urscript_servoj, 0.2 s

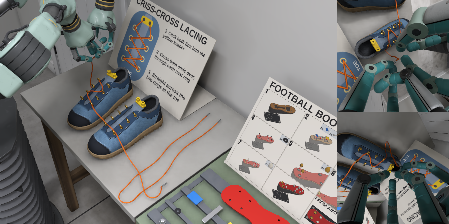R joints 127 -4 -106 82 -89 75 -152, 502 154 209, 31 22 -92, 78 50 38, 13, tips 0 -17 146, 12 7 147, -12 6 147. L joints 114 32 -105 69 -94 126 -145, 519 194 188, -29 -23 -93, -71 -61 37, 10, tips 0 -28 101, 5 -2 144, -5 -3 144. Torso joints 202. Base. Camera 460 -954 1000, 18 69 -70, 97 -26 0
servoj([2.2110, -0.0631, -1.8460, 1.4317, -1.5464, 1.3150, -2.6480]) # right
rq_move(231) # right
set_thumb([0.000, -0.017, 0.146]) # right
set_index([0.012, 0.007, 0.147]) # right
set_middle([-0.012, 0.006, 0.147]) # right
servoj([1.9931, 0.5507, -1.8323, 1.2031, -1.6420, 2.2020, -2.5382]) # left
rq_move(237) # left
set_thumb([0.000, -0.028, 0.101]) # left
set_index([0.005, -0.002, 0.144]) # left
set_middle([-0.005, -0.003, 0.144]) # left
set_torso([0.202])
set_base([0.000, 0.000, 0.0000])

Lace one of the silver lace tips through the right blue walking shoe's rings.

servoj([2.2116, -0.0715, -1.8468, 1.4269, -1.5496, 1.3142, -2.6677]) # right
rq_move(232) # right
set_index([0.012, 0.006, 0.147]) # right
set_middle([-0.012, 0.006, 0.146]) # right
servoj([1.9664, 0.5046, -1.8162, 1.1529, -1.6230, 2.1942, -2.5440]) # left
rq_move(217) # left
set_thumb([0.000, -0.028, 0.100]) # left
set_index([-0.015, -0.002, 0.132]) # left
set_middle([0.012, 0.003, 0.133]) # left
set_base([0.000, 0.000, -0.0001])
